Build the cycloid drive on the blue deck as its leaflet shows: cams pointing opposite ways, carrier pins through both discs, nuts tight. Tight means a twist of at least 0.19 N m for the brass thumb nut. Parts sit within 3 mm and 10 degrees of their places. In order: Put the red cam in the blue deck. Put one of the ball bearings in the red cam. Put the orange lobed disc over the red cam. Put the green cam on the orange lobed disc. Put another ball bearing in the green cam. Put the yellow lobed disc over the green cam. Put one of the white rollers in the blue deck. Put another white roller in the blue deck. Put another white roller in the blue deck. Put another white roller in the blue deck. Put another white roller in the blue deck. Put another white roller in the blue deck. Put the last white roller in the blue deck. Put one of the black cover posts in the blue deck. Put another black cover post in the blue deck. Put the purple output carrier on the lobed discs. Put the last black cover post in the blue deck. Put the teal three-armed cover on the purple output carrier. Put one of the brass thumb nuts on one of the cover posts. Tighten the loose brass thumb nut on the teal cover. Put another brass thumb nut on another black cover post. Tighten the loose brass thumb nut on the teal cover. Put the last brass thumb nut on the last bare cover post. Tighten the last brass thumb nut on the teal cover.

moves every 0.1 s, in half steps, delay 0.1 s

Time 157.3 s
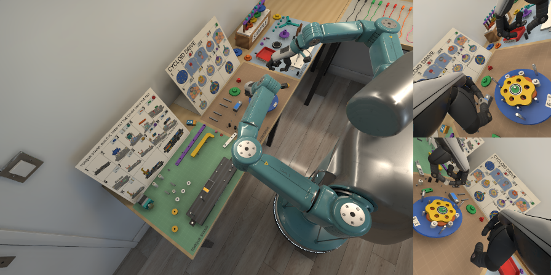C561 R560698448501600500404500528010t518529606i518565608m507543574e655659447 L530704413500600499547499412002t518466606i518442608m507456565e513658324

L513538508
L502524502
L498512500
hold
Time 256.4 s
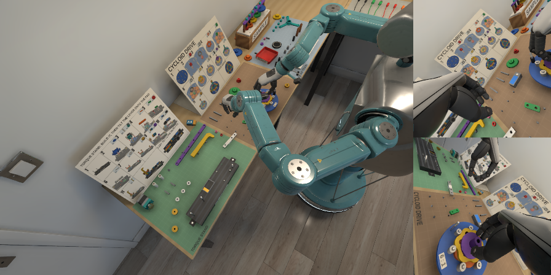C561 R543703422500600500400500503025t515527624i524567625m507567625e614657479 L500693385500600500563500422016t515469625i524437626m507437626e541646298

R533466534500486498500t500502500i500499500m500498500e534476540 L482498474
R550474553500480500500t500505499 L492500489e503494493
R564488564500474500500t500501500 L497500496
R571496571500470500500i500499500
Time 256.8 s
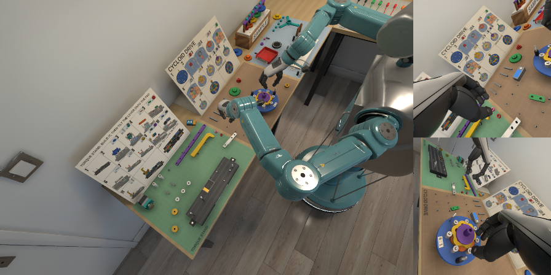C561 R553698431500600500401500489021t515530624i524566625m507565625e625654490 L498693382500600500563500422016t515469625i524437626m507437626e542646296

R573500574500468498500
R575500574500468498500
R575500574500470498500e604504550
R575502574500470498500e605502539
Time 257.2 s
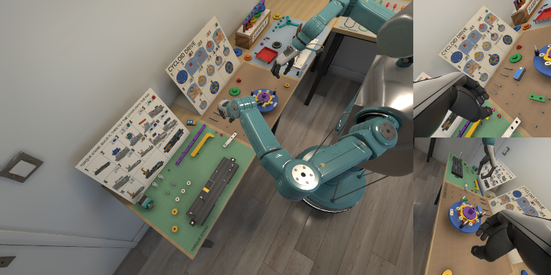C561 R569698447500600500405500467022t515528624i524565625m507565625e646656503 L498693382500600500563500422016t515469625i524437626m507437626e542646296

R573502574500468498500
R573502574500468498500
R571506571500470498500
R566516565500474500500
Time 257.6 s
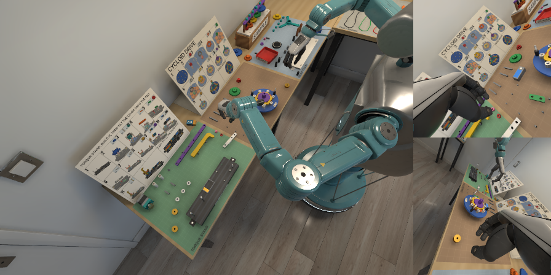C561 R584698462500600500415500447022t515528624i524565625m507565625e668658508 L498693382500600500563500422016t515469625i524437626m507437626e542646296

R555530557500476500500
R536546537500484498500
R516558516
R505552505502498498500
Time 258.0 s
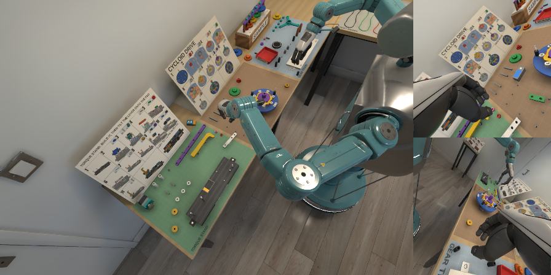C561 R593707470500600500422500438022t515528624i524565625m507565625e678662508 L498693382500600500563500422016t515469625i524437626m507437626e542646296

R500534502
R500518500
hold
hold
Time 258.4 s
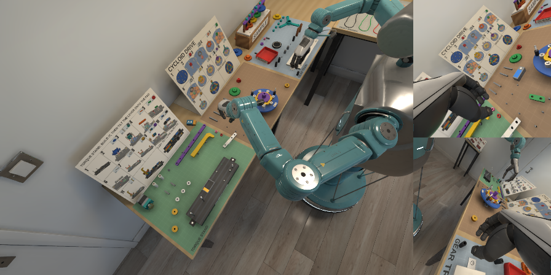C561 R593712470500600500422501437022t515528624i524565625m507565625e678664508 L498693382500600499563500422016t515469625i524437626m507437626e542646296

hold
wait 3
R503508495
R507516491
R510528488498502500500e508502499
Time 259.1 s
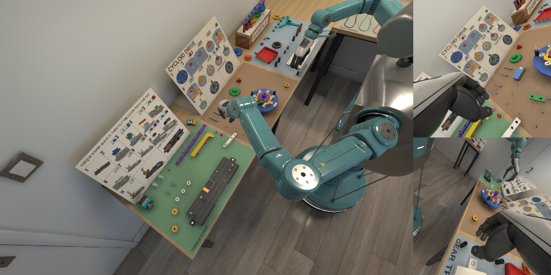C561 R593714469500600500422501437022t515528624i524565625m507565625e678664508 L498693382500600499563500422016t515469625i524437626m507437626e542646296

R512534486
R511534490
R505530495
R502526498
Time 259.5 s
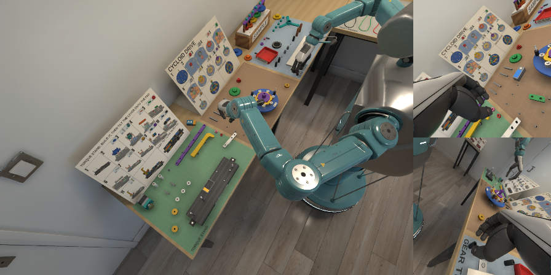C561 R595721467500600500422500438022t515528624i524565625m507565625e680666507 L498693382500600499563500422016t515469625i524437626m507437626e542646296

R500520500
hold
hold
R500500500
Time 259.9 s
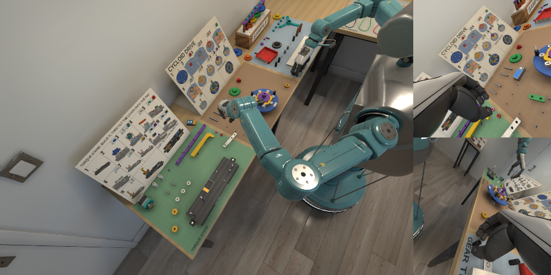C561 R595723467500600500422500438022t515528624i524565625m507565625e680667507 L498693382500600499563500422016t515469625i524437626m507437626e542646296

Rt500505500i500496500m500495500
hold
Rt500505500i500495500m500495500
Rt500505500i500495500m500495500
Rt500504500i500495500m500495500
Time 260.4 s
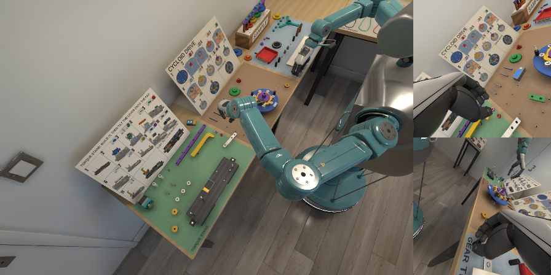C561 R595723467500600500422500438011t515534624i524560625m507559625e680667507 L498693382500600499563500422016t515469625i524437626m507437626e542646296

Rt500505500i500495500m500495500
Rt500505500i500495500m500494500
Rt499500500i500495500m499500500
Rt500504498i499499499m499498498
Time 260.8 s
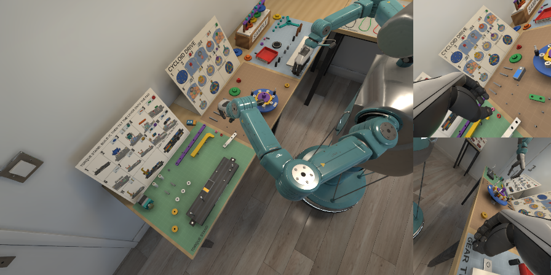C561 R595723467500600500422500438005t515535625i525555626m507555626e680667507 L498693382500600499563500422016t515469625i524437626m507437626e542646296

Rt500509497i499498499m499496498
Rt501508497i499500499m500496498
Rt500505498m500497499
Rt500504499i499498499
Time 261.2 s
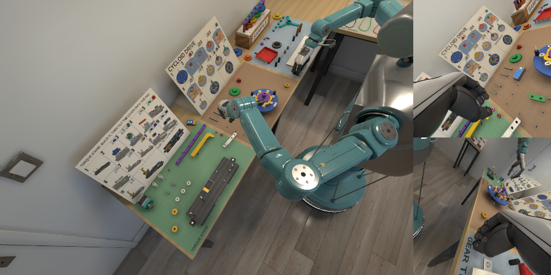C561 R595723467500600500422500438004t516537624i524556625m506555626e680667507 L498693382500600499563500422016t515469625i524437626m507437626e542646296

hold
Rt500505499
hold
hold
hold
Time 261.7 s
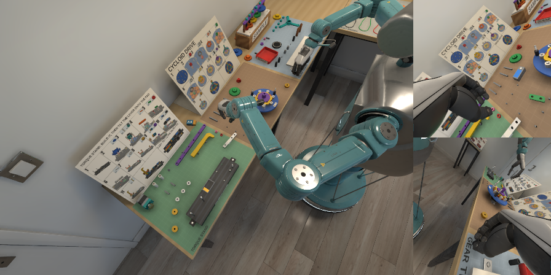C561 R595723467500600500422500438004t516537624i524556625m506555626e680667507 L498693382500600499563500422016t515469625i524437626m507437626e542646296

hold
R500488500
R500474500
R500454500
R500438500
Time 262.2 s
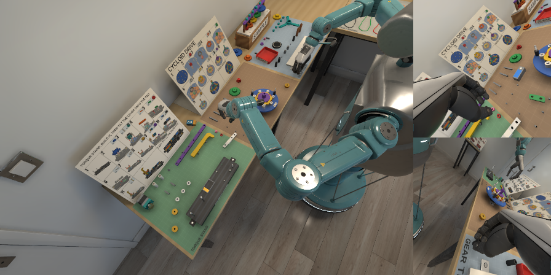C561 R595718467500600500422500438004t516537624i524556625m506555626e680665507 L498693382500600499563500422016t515469625i524437626m507437626e542646296

R500430498
R495428495
R486430484
R473434469500502500500e458472502
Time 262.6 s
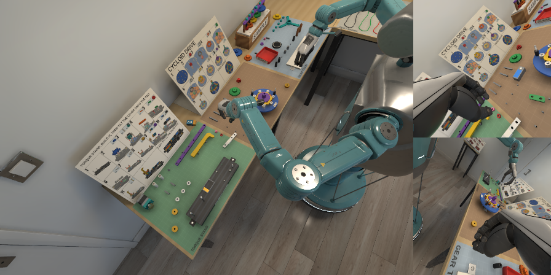C561 R594703466500600500422500438004t516537624i524556625m506555626e678661508 L498693382500600499563500422016t515469625i524437626m507437626e542646296

R456452450500504500500e436474501
R442470434500506500500e415482496
R435488425500506500500e401488488
R432496419500506500500t499505498
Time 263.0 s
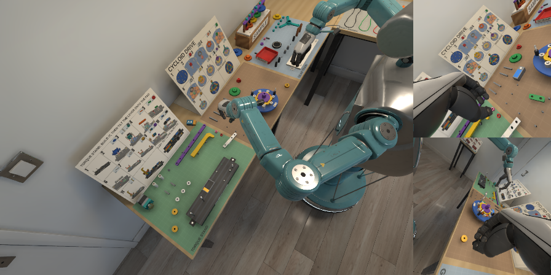C561 R583696453500600500419500441004t516537624i524556625m506555626e661656507 L498693382500600499563500422016t515469625i524437626m507437626e542646296

R432500419500506500500t499506498i500497499
R430500419500506502500m500496498
R430500419498506502500
R429500417498506502500e408488451
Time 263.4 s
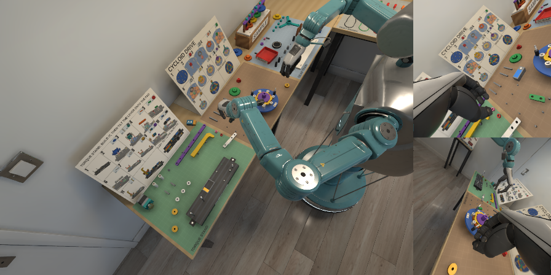C561 R568696436501600500417500444003t515537624i524555625m507555625e639655500 L498693382500600499563500422016t515469625i524437626m507437626e542646296

R430500419500506502500
R430500419500504502500
R430500419500506502500
R432502421500506502500
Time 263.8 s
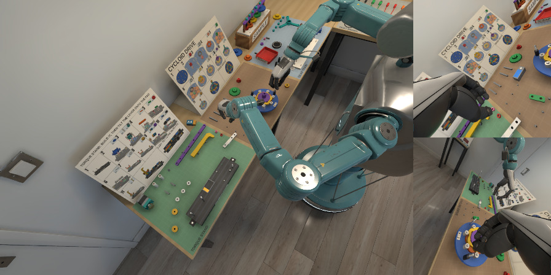C561 R553695419501600500415501448003t515537624i524555625m507555625e621653486 L498693382500600499563500422016t515469625i524437626m507437626e542646296

R437504428500506502500
R447508439e450496434
R464514461
R481516482498502502500
